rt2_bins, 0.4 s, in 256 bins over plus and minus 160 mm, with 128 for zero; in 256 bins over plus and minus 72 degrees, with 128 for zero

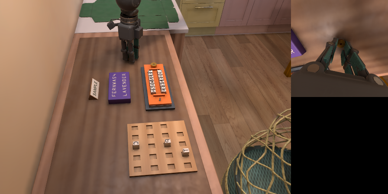R 812 -153 31, 0 0 -100, -30 -95 0, 21. Camera 630 606 555, 11 -71 -70, -99 -16 1

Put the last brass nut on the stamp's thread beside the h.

0 128 128 149 128 128 128 222
